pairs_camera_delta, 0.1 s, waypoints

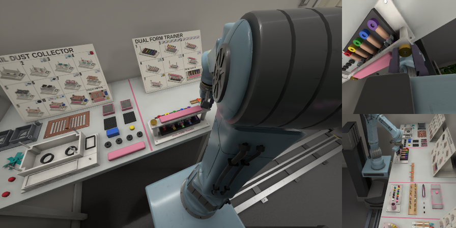R 145 -42 560, -1 67 75, 100 5 -3, 24. Base. Camera 502, 0 -66 -75

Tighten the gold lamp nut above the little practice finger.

position x=+1 y=-2 z=+2 rotation rx=+0.0 ry=+8.9 rz=+10.0 grip=-10 | base forward=+0 left=+0 turn_left=+0.0
